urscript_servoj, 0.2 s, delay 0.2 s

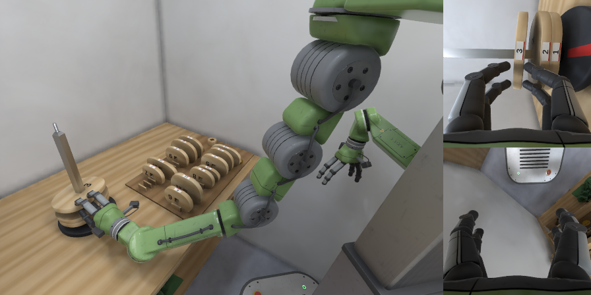R joints -17 -64 65 107 128 138 55, 260 -141 131, 0 0 -100, 0 100 0, 126, tips 18 -74 147, 18 74 147, -18 74 147, -18 -74 147. L joints 91 13 -6 68 117 -51 -97, 238 767 116, 66 75 -3, -2 -2 -100, 21, tips 18 18 146, 18 -19 147, -18 -18 146, -18 18 146. Torso joints 738. Base. Camera -273 480 637, 82 -20 -53, -19 -98 8
servoj([-0.2996, -1.1257, 1.1397, 1.8655, 2.2304, 2.4020, 0.9596]) # right
rq_move(0) # right
set_thumb([0.018, -0.074, 0.147]) # right
set_index([0.018, 0.074, 0.147]) # right
set_middle([-0.018, 0.074, 0.147]) # right
set_ring([-0.018, -0.074, 0.147]) # right
servoj([1.5893, 0.2296, -0.1106, 1.1905, 2.0480, -0.8885, -1.6939]) # left
rq_move(212) # left
set_thumb([0.018, 0.018, 0.146]) # left
set_index([0.018, -0.019, 0.147]) # left
set_middle([-0.018, -0.018, 0.146]) # left
set_ring([-0.018, 0.018, 0.146]) # left
set_torso([0.738])
set_base([0.000, 0.000, 0.0000])

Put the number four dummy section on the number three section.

servoj([-0.2982, -1.1259, 1.1393, 1.8658, 2.2311, 2.4014, 0.9588]) # right
servoj([1.6220, 0.1447, -0.0763, 1.3013, 1.9595, -0.9271, -1.5528]) # left
rq_move(211) # left
set_thumb([0.018, 0.018, 0.145]) # left
set_index([0.018, -0.019, 0.146]) # left
